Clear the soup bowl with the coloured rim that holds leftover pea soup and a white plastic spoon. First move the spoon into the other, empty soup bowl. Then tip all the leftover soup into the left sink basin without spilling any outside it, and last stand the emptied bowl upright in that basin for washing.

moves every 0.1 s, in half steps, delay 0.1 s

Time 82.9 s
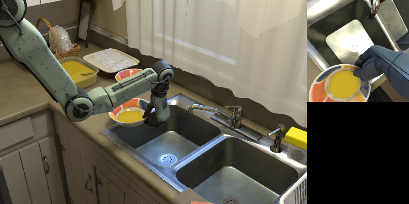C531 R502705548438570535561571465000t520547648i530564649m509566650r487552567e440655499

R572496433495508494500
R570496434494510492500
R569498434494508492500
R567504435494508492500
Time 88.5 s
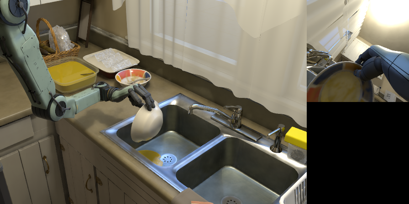C531 R500686544572545447537411474000t519548647i531564649m506563649r487552567e411661505

hold
hold
R498498501
hold
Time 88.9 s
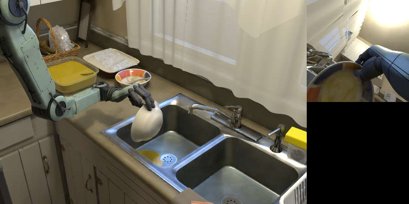C531 R500686544572545447537411474000t519548647i531564649m506563649r487552567e411661505

hold
R504500500504500503500
R512502501509500509500
R521504501512500516500
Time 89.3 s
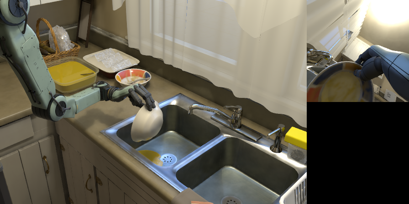C531 R501687545570549448539413471000t519548647i531564649m506563649r487552567e412661505

R529506500515500522500i496488495
R533508500519500526500
R536510501523500529500
R536510501523502529500
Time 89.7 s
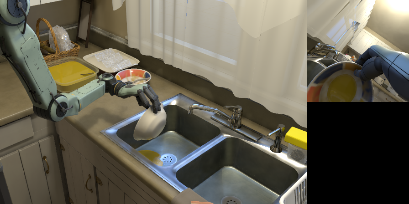C531 R508690545558569457555427459000t519548647i529564649m506563649r487552567e414661505

R533512500522506527500
R530514499521510526500
R530514497523512525500
R526514494522516523500
